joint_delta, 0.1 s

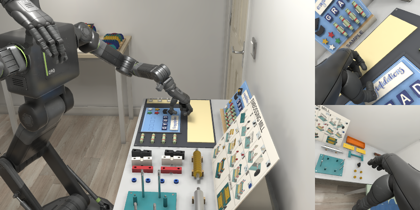R joints 115 58 -54 82 -101 114 -161, 426 -408 548, -1 0 -100, 100 0 -1, 96, tips 15 -12 123, 21 106 124, 4 106 125, -13 107 122, -28 104 102. L joints 24 45 -28 104 27 -76 44, 488 320 36, -4 -1 -100, -97 -23 4, 17, tips 17 -24 107, 17 -68 108, 6 -43 74, -10 -40 66, -21 -39 60. Torso joints 348. Base. Camera 1080 -1048 818, -42 80 -44, 89 45 -2

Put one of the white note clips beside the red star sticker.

L477565520500607581382499t499499499i500502500m500500500r500499500l500500500
